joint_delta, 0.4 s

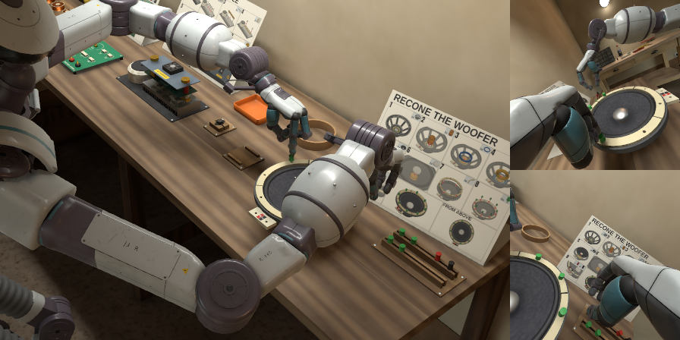R joints 96 39 -53 83 68 -68 3, 909 -186 173, 5 5 -100, 85 52 7, 18, tips 21 39 153, 34 77 154, 9 77 154. L joints 114 50 -92 102 97 -30 -6, 779 54 154, 11 -32 -94, -57 76 -32, 0, tips 29 -54 100, 26 -60 154, 8 -55 93. Torso joints 425. Base. Camera 215 -1285 1172, 26 75 -60, 95 -30 3

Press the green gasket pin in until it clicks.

R496506490431448534542501t500500500i500500500m500500500 L488500497498495512495500t501499500i499500500m500500500 T501 B500500500
